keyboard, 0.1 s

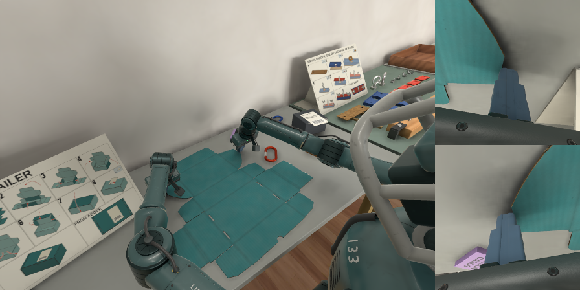R 42 611 795, -21 91 35, -81 3 -58, 0. L -266 610 574, -27 91 31, -81 -4 -59, 0. Base. Camera 633, -6 59 81, 100 10 0

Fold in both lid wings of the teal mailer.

R> r4 L> r4 w1
